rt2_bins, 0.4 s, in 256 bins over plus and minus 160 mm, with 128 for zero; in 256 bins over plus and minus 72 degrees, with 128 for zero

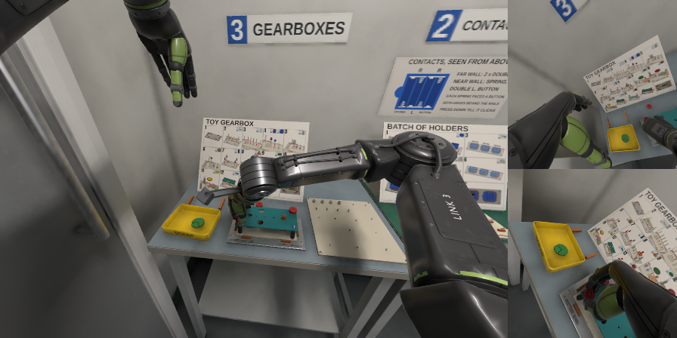R 469 -165 62, -1 -2 -100, 100 -4 -1, 16, tips 16 32 124, 24 63 125, 5 64 125, -10 40 58, -21 40 53. L 523 -82 390, -1 0 -100, -94 34 1, 96, tips 15 12 123, 21 -106 124, 4 -106 125, -13 -107 121, -28 -104 102. Base. Camera 104 -40 445, 79 -37 -50, -42 -91 0

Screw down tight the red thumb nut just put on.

0 129 128 128 127 125 60 251 127 122 131 128 130 130 128 131 130 128 128 128 128 129 127 128 128 128 128 128 128 0 128 128 128 128 128 128 128 128 128 128 128 128 128 128 128 128 128 128
